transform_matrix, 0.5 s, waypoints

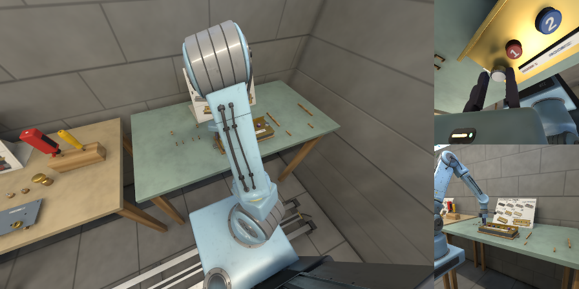R 433 -55 64, 0 0 -100, -51 -86 0, 31. Base. Camera 9 156 615, 57 -23 -79, -38 -93 0
matrix: 0.861 -0.509 0.004 0.433 -0.509 -0.861 -0.004 -0.055 0.006 0.002 -1.000 0.064; gripper: 0.031
base: 0.000 0.000 0.000

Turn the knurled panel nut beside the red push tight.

matrix: 0.999 0.039 0.006 0.441 0.039 -0.999 -0.002 -0.061 0.006 0.003 -1.000 0.064
